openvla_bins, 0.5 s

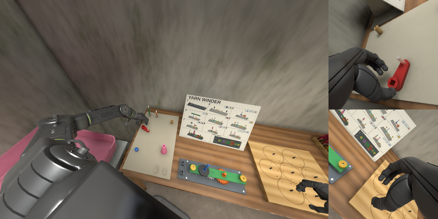R 495 306 379, 0 69 72, 7 -72 69, 33, tips 12 16 104, 20 62 105, 5 62 105, -9 34 55, -18 33 50. L -156 108 795, 1 70 72, -93 27 -26, 35, tips 13 -16 104, 20 -63 105, 5 -63 105, -8 -34 55, -18 -33 50. Base. Camera 699, 0 -70 -72

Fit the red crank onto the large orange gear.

128 128 128 128 128 128 106 128 128 128 128 128 128 128 128 128 128 128 128 128 128 128 128 135 135 128 128 128 101 128 126 128 128 130 128 128 131 128 128 128 128 128 128 128 128 128 128
